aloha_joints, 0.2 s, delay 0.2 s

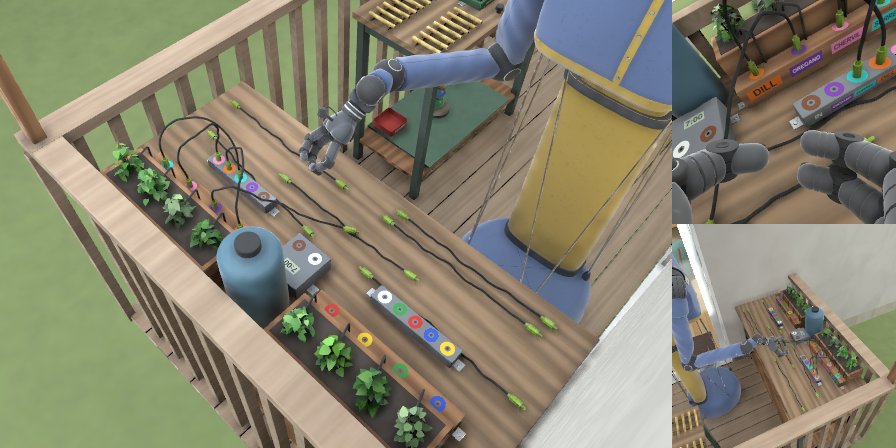R joints -13 8 23 119 -29 -53 143, 665 -473 953, 77 -13 -62, -42 -84 -35, 24, tips 0 -24 159, 15 23 160, -15 22 160. Torso joints 943. Base. Camera 1377 341 2195, -41 -41 -81, -70 71 0
[-0.228, 0.136, 0.406, 2.077, -0.504, -0.929, 2.491, 0.16, 0.000, -0.024, 0.159, 0.015, 0.023, 0.160, -0.015, 0.022, 0.160, 0.943, 0.000, 0.000, 0.000]

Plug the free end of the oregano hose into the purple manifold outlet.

[-0.158, 0.165, 0.131, 2.119, -0.254, -1.340, 2.581, 0.16, 0.000, -0.025, 0.159, 0.015, 0.023, 0.160, -0.015, 0.023, 0.160, 0.943, 0.000, 0.000, 0.000]
